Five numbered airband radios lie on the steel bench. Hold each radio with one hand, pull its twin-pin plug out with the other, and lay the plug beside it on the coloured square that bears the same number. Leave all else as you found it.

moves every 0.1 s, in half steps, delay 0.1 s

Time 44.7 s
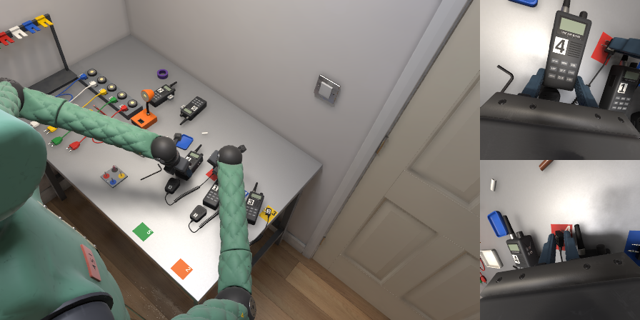C554 R508812464484591539582534454017e521761316 L475809458523594525587491452057e341720458

R499480498 L499502498507500512500
R501466497 L499504498506500508500
R501462497502500504500 L500504496
R499462498506500508500 L500504496500502500520
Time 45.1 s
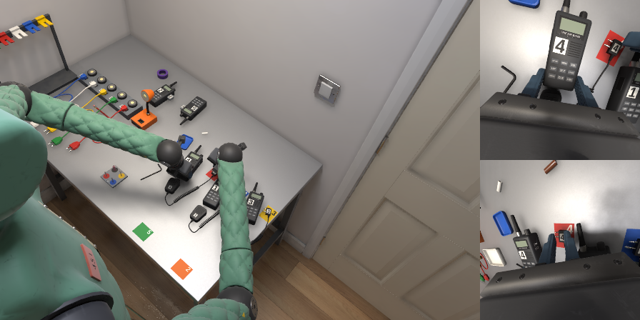C554 R508807465484591539582535454017e522761316 L474811458515595529588500452057e346723458

R500466496509500516500
R504470494512500523500
R507474495516500528500
R510478493516500528500
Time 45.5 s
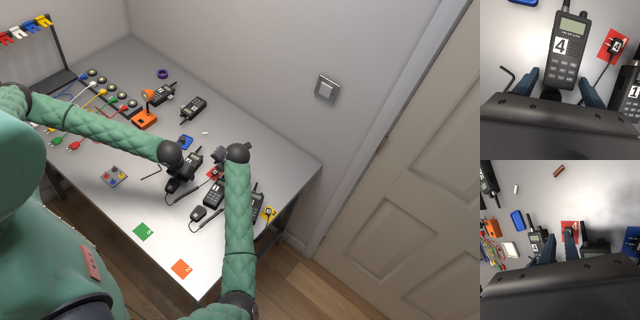C554 R508801464472585545576548457017e523762313 L475811458516595528587500451077e346723458

R511482491515500524500
R509484492512500519500
R504492494507500510500
hold
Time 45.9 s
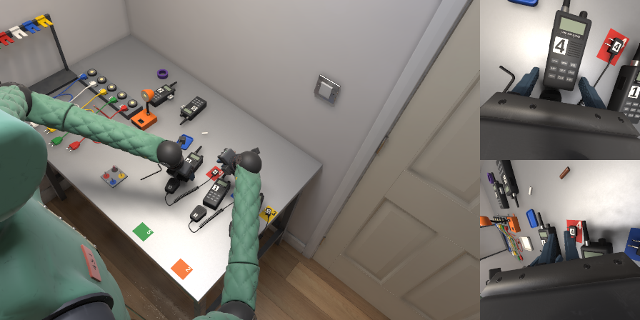C554 R511798463459574553567564462017e522765308 L475811458516595528587500451077e346723458

R499496498
hold
R499494498 L499494498
R500486496 L499480498
R499476492500500500507 L498464496
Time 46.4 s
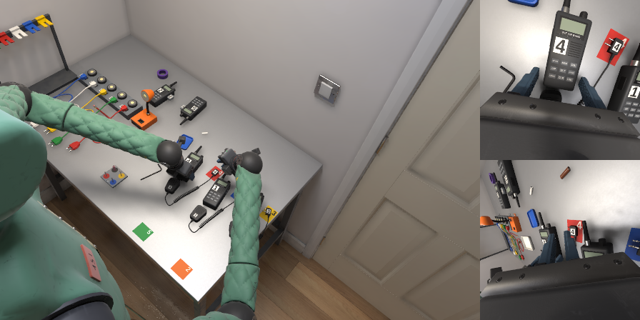C554 R510797463459574553567564462017e522765307 L474811458516595528587500451077e346723458

R497464482 L493442488
R492454471500498500533e503502492 L483426477
R490458456 L474422465
R489470448500500500515 L468430457
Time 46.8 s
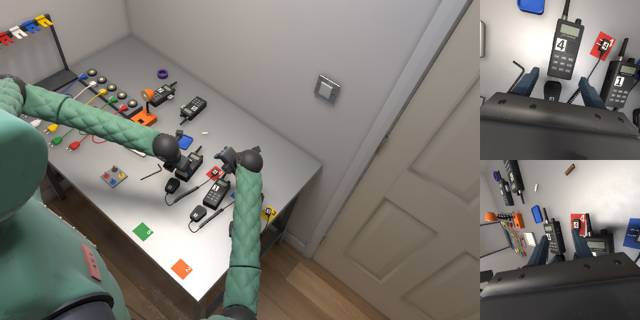C554 R509790459458574553567564463050e523765305 L472798455516595528587500451077e343718460

R492482456 L473448462
R494490470 L480466474
R498496486 L490484487
hold
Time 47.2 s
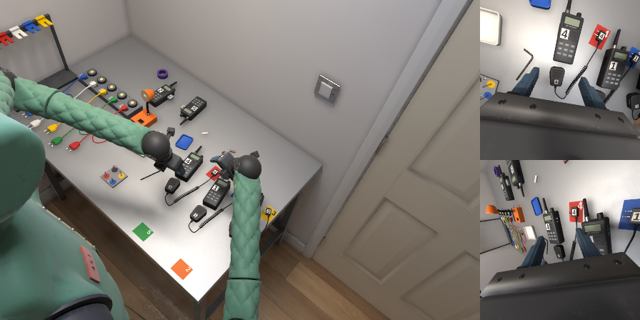C554 R508787451459574553567564462060e524768297 L467788448516594528587500451077e338712461

hold
hold
R498494496
B500504501
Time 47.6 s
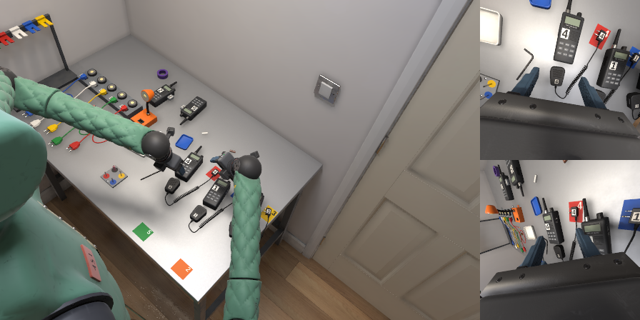C554 R508787451459574553567564462060e524768297 L467789448516595528587500451077e338712461

B501510503
B501517504
B502524506
B502530508
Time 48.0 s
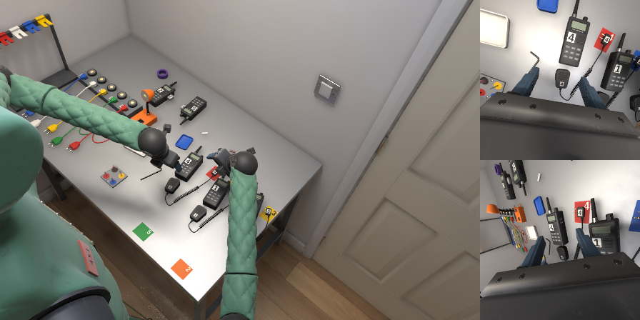C554 R503787456458574553567564463060e521768301 L462788453516595529588500452077e334711464

B502535510
B503540511
B503543511
B502545512
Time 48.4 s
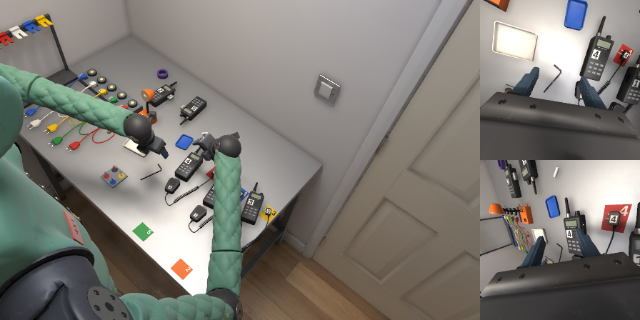C554 R489787472457574551568564465060e512768317 L448789468515595529589500454077e320711474

L502494495 B503548513
B503547513
B503546513
B503543511
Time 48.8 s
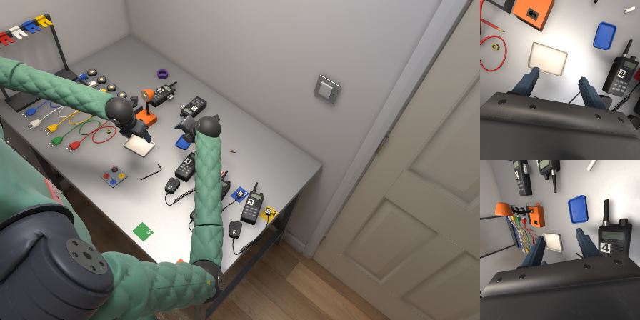C554 R470787491455574549570564468060e500768336 L429788485514595529591500458077e302711487

B502541511
B502536510
B502530508
B502524506
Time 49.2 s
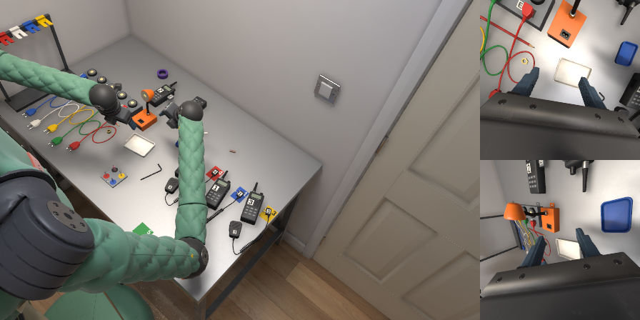C554 R454787506453574548571564470060e488768353 L413788499513595530592500461077e286712497

B501518505
B501511503
hold
hold
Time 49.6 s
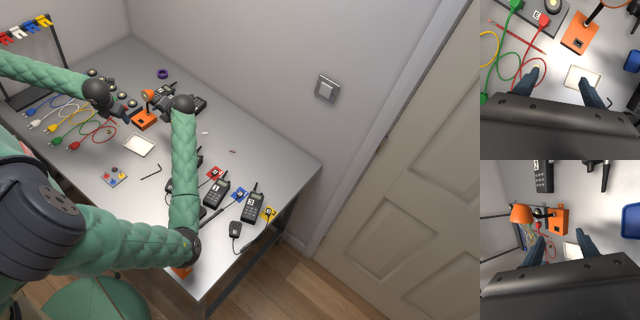C554 R448787512453574547571564471060e483768360 L407788504513595530592500462077e278712502

hold
hold
hold
R505498502499500498500 L503484507497494497497
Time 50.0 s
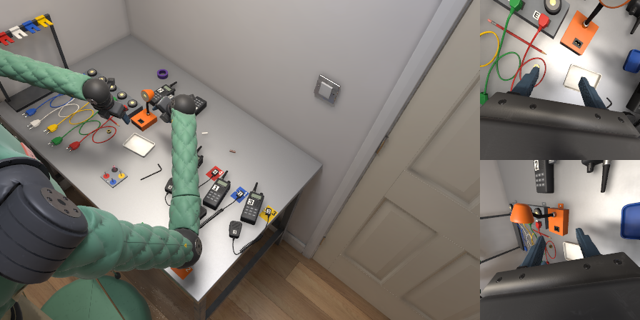C554 R448787512452574547571564471060e482768361 L408788504512595530592500462077e278712502

R514500503498502494505 L513464516493488494500
R528502505496504491500 L523444527487480490494
R536506508495504489511 L528432536484474489488
R546508515494504485500 L532428539484470489500
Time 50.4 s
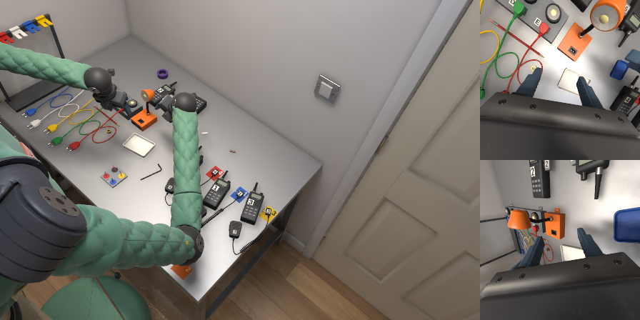C554 R452788513457577547573560468071e484767362 L411780509514596525596493473062e279710503

R550508520493506483505 L533428542484470487494
R552508523492506482500 L534434548482472488500
R548508525492506482505 L536438552483470490494
R548508530492506482500 L542444556483470490500
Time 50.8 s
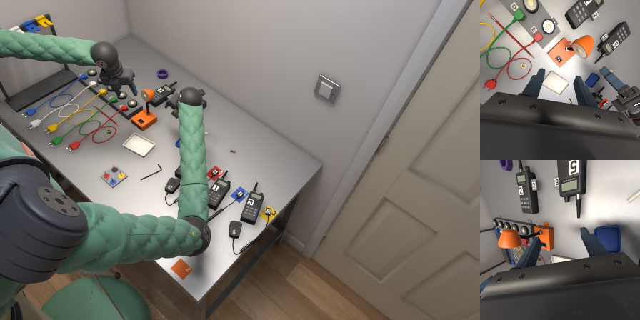C554 R463790518469585543579549462081e489762368 L418766520518597516598483496050e282707506

R545508533492506482504 L545452559482470493494
R542508536492508482500e497468558 L547464563482470493500
R540508537494508481500e493468560 L547474564482470493500
R533508540494506481500e492464562 L546484567482470493500
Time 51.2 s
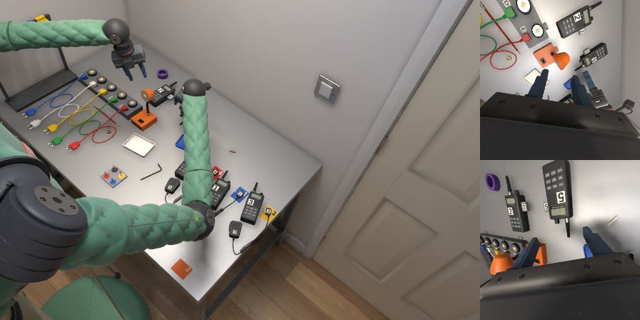C554 R472793526482590539582535455085e491756377 L428757533521598506595478521044e291710510

R530506544494506481500e490460568 L547494569482472495500
R524506546494506481500 L549508568482472495500
R522508547494508481500e492448573 L547518564482470495500
R518506547494508481500e499436579 L542536558481468497500
